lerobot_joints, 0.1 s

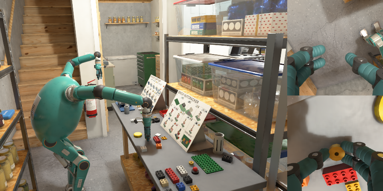R joints 96 106 -101 52 123 -75 -100, 379 -742 31, 1 0 -100, 47 88 1, 16, tips 0 -16 145, 12 17 146, -12 16 146. L joints 140 96 -88 105 -65 105 -86, 441 347 242, -1 0 -100, -58 -81 0, 31, tips 0 25 145, 12 -23 147, -12 -23 147. Torso joints 384. Base. Camera -259 -1866 683, 46 84 -27, 87 -49 -3
{"right_j1.pos": 96.1, "right_j2.pos": 105.7, "right_j3.pos": -101.3, "right_j4.pos": 51.9, "right_j5.pos": 123.4, "right_j6.pos": -74.7, "right_j7.pos": -99.8, "right_grip.pos": 12, "right_thumb_x.pos": 0.0, "right_thumb_y.pos": -16.4, "right_thumb_z.pos": 145.3, "right_index_x.pos": 11.5, "right_index_y.pos": 16.5, "right_index_z.pos": 146.3, "right_middle_x.pos": -11.5, "right_middle_y.pos": 16.2, "right_middle_z.pos": 146.2, "left_j1.pos": 140.2, "left_j2.pos": 96.4, "left_j3.pos": -88.5, "left_j4.pos": 104.8, "left_j5.pos": -65.2, "left_j6.pos": 104.6, "left_j7.pos": -85.8, "left_grip.pos": 25, "left_thumb_x.pos": 0.0, "left_thumb_y.pos": 24.8, "left_thumb_z.pos": 145.4, "left_index_x.pos": 11.5, "left_index_y.pos": -23.3, "left_index_z.pos": 146.7, "left_middle_x.pos": -11.5, "left_middle_y.pos": -23.3, "left_middle_z.pos": 146.7, "t1.pos": 383.9, "forward.pos": 0.0, "left.pos": 0.0, "turn_left.pos": 0.0}

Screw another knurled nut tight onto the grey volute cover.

{"right_j1.pos": 99.9, "right_j2.pos": 107.3, "right_j3.pos": -97.8, "right_j4.pos": 58.4, "right_j5.pos": 117.2, "right_j6.pos": -77.6, "right_j7.pos": -91.3, "right_grip.pos": 1, "right_thumb_x.pos": 0.0, "right_thumb_y.pos": -8.2, "right_thumb_z.pos": 142.3, "right_index_x.pos": 11.5, "right_index_y.pos": 10.3, "right_index_z.pos": 144.0, "right_middle_x.pos": -11.5, "right_middle_y.pos": 10.0, "right_middle_z.pos": 144.2, "left_j1.pos": 140.2, "left_j2.pos": 96.3, "left_j3.pos": -88.5, "left_j4.pos": 104.7, "left_j5.pos": -65.2, "left_j6.pos": 104.6, "left_j7.pos": -85.9, "left_grip.pos": 25, "left_thumb_x.pos": 0.0, "left_thumb_y.pos": 24.5, "left_thumb_z.pos": 145.3, "left_index_x.pos": 11.5, "left_index_y.pos": -23.7, "left_index_z.pos": 146.8, "left_middle_x.pos": -11.5, "left_middle_y.pos": -23.6, "left_middle_z.pos": 146.8, "t1.pos": 383.9, "forward.pos": 0.0, "left.pos": -0.2, "turn_left.pos": 0.0}
